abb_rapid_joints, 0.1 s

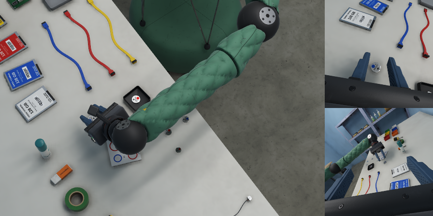R joints 14 49 28 107 -70 74 -17, 683 -580 236, 63 76 -14, 69 -63 -36, 110. L joints 77 1 -70 49 -59 90 -83, 879 -243 49, -53 -61 -59, -76 65 0, 36. Torso joints 552. Camera 1473 16 1422, -41 -4 -91, -6 100 -1
T_ROB_R: MoveAbsJ [14.3,49.1,28.5,106.7,-70.4,74.4,-16.5], vmax, fine, tool0;
T_ROB_R: g_MoveTo 110.0;
T_ROB_L: MoveAbsJ [77.1,0.8,-69.7,49.0,-59.4,90.1,-83.3], vmax, fine, tool0;
T_ROB_L: g_MoveTo 36.3;
Set_torso [552.1];

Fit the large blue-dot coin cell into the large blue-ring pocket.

T_ROB_R: MoveAbsJ [14.3,49.1,28.4,106.6,-70.4,74.4,-16.6], vmax, fine, tool0;
T_ROB_L: MoveAbsJ [76.8,0.6,-69.9,48.6,-59.6,89.8,-83.6], vmax, fine, tool0;
